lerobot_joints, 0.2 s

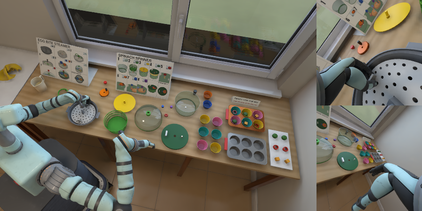R joints 19 83 11 126 105 -129 117, 421 -431 281, 0 0 -100, 77 -64 0, 81, tips 13 -10 103, 18 89 104, 3 90 105. L joints 36 28 -28 103 56 -114 84, 506 166 36, -18 0 -98, -98 -12 18, 8, tips 12 -29 104, 18 -52 103, 3 -47 105. Torso joints 227. Base. Camera 144 -679 1354, 44 27 -86, 57 -82 3
{"right_j1.pos": 18.7, "right_j2.pos": 82.5, "right_j3.pos": 11.2, "right_j4.pos": 125.9, "right_j5.pos": 104.7, "right_j6.pos": -128.6, "right_j7.pos": 117.2, "right_grip.pos": 100, "right_thumb_x.pos": 12.7, "right_thumb_y.pos": -10.5, "right_thumb_z.pos": 103.3, "right_index_x.pos": 17.8, "right_index_y.pos": 89.1, "right_index_z.pos": 104.2, "right_middle_x.pos": 3.4, "right_middle_y.pos": 89.7, "right_middle_z.pos": 105.2, "left_j1.pos": 35.8, "left_j2.pos": 27.9, "left_j3.pos": -28.2, "left_j4.pos": 102.8, "left_j5.pos": 56.2, "left_j6.pos": -113.7, "left_j7.pos": 83.5, "left_grip.pos": 10, "left_thumb_x.pos": 12.4, "left_thumb_y.pos": -28.7, "left_thumb_z.pos": 104.3, "left_index_x.pos": 18.2, "left_index_y.pos": -51.5, "left_index_z.pos": 103.2, "left_middle_x.pos": 3.4, "left_middle_y.pos": -47.5, "left_middle_z.pos": 104.6, "t1.pos": 227.0, "forward.pos": 0.0, "left.pos": 0.0, "turn_left.pos": 0.0}

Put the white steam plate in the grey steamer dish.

{"right_j1.pos": 18.8, "right_j2.pos": 82.5, "right_j3.pos": 11.1, "right_j4.pos": 125.9, "right_j5.pos": 104.6, "right_j6.pos": -128.6, "right_j7.pos": 117.2, "right_grip.pos": 100, "right_thumb_x.pos": 12.6, "right_thumb_y.pos": -10.3, "right_thumb_z.pos": 103.3, "right_index_x.pos": 17.8, "right_index_y.pos": 89.0, "right_index_z.pos": 104.3, "right_middle_x.pos": 3.4, "right_middle_y.pos": 89.6, "right_middle_z.pos": 105.3, "left_j1.pos": 35.8, "left_j2.pos": 27.9, "left_j3.pos": -28.2, "left_j4.pos": 102.6, "left_j5.pos": 56.1, "left_j6.pos": -113.6, "left_j7.pos": 83.4, "left_grip.pos": 19, "left_thumb_x.pos": 12.6, "left_thumb_y.pos": -26.6, "left_thumb_z.pos": 104.5, "left_index_x.pos": 18.1, "left_index_y.pos": -56.5, "left_index_z.pos": 104.2, "left_middle_x.pos": 3.4, "left_middle_y.pos": -52.5, "left_middle_z.pos": 105.6, "t1.pos": 226.9, "forward.pos": 0.0, "left.pos": 0.0, "turn_left.pos": 0.0}
